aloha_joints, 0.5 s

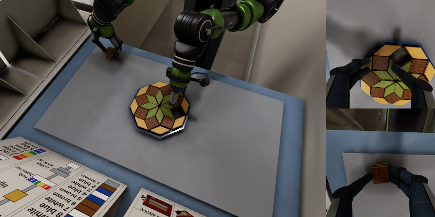R joints 1 -15 119 -40 -95 -106, 373 -299 48, 0 0 -100, -13 99 0, 34, tips 0 -26 145, 12 26 147, -12 25 147. L joints -28 0 108 -19 -72 -150, 484 44 67, 0 0 -100, 100 2 0, 47, tips 0 33 146, 12 -31 147, -12 -31 146. Torso joints 735. Base. Camera 783 116 587, -41 -17 -90, -39 92 0
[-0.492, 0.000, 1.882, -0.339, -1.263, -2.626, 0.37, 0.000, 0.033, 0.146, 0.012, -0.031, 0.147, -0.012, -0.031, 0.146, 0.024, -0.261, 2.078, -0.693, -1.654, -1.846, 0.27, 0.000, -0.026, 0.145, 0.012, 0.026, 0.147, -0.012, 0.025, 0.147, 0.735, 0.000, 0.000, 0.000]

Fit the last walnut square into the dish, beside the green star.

[-0.349, -0.174, 2.119, -0.252, -1.288, -2.771, 0.37, 0.000, 0.033, 0.146, 0.012, -0.031, 0.147, -0.012, -0.032, 0.146, -0.101, -0.210, 2.154, -0.708, -1.763, -1.913, 0.15, 0.000, -0.023, 0.145, 0.012, 0.023, 0.146, -0.012, 0.023, 0.146, 0.735, 0.000, 0.000, 0.000]
